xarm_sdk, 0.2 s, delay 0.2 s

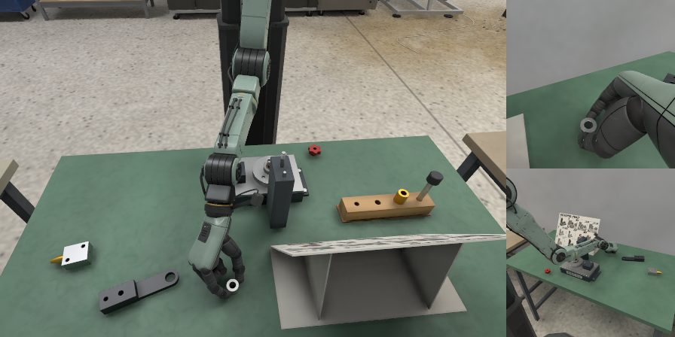R 746 -177 22, 41 34 -85, 64 -77 0, 12, tips 20 35 148, 20 78 150, 8 53 80, -13 49 72. Base. Camera 993 -177 677, -67 12 -73, 15 99 2
arm.set_servo_cartesian([745.8, -177.4, 21.6, 179.7, -31.9, 40.2])
arm.set_gripper_position(86)
arm.move_thumb(19.6, 34.6, 148.3)
arm.move_index(20.5, 77.7, 149.9)
arm.move_middle(8.4, 53.0, 80.4)
arm.move_ring(-13.4, 49.1, 71.5)
base.move(0.0, 0.0, 0.0)

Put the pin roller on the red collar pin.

arm.set_servo_cartesian([731.6, -174.1, 52.1, 179.6, -32.0, 38.7])
arm.set_gripper_position(0)
arm.move_thumb(20.5, 44.0, 146.3)
arm.move_index(21.6, 68.5, 147.7)
arm.move_middle(8.4, 53.0, 76.4)
arm.move_ring(-13.4, 50.1, 68.5)
